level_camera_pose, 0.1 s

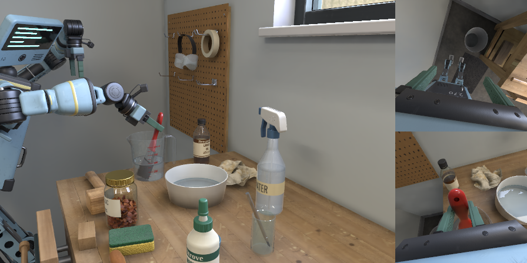R -143 292 1174, 69 63 35, 45 0 -89, 32. L -564 138 1582, 0 100 0, 59 0 -81, 110. Camera 480, 0 25 97, 100 0 0
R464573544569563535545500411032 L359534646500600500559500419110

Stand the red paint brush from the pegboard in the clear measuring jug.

R464573544569563535545500411000
